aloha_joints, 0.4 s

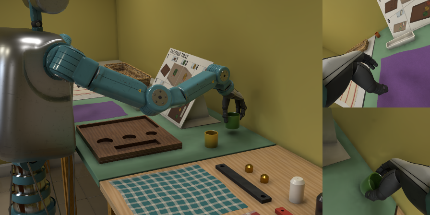R joints 64 25 -17 55 30 -69 -2, 704 -367 864, 0 -1 -100, 100 1 0, 51, tips 15 10 124, 21 76 125, 4 76 125. L joints 35 59 -21 144 40 -105 66, 420 299 932, 0 0 -100, -96 -29 0, 66, tips 15 -7 125, 21 -87 125, 4 -88 125. Torso joints 249. Base. Camera -492 -1432 1400, 59 75 -30, 78 -62 -2
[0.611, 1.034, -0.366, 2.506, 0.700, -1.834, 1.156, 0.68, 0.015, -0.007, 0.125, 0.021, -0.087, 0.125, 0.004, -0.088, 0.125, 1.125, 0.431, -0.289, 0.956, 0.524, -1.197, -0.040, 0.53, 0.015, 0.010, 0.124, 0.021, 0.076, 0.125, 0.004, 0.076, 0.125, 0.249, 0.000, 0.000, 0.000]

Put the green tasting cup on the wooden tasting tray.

[0.610, 1.034, -0.366, 2.506, 0.700, -1.834, 1.156, 0.68, 0.015, -0.007, 0.124, 0.021, -0.088, 0.126, 0.004, -0.088, 0.125, 1.090, 0.508, -0.250, 1.214, 0.703, -1.415, -0.186, 0.37, 0.016, 0.030, 0.122, 0.020, 0.064, 0.123, 0.004, 0.068, 0.123, 0.249, 0.000, 0.000, 0.000]
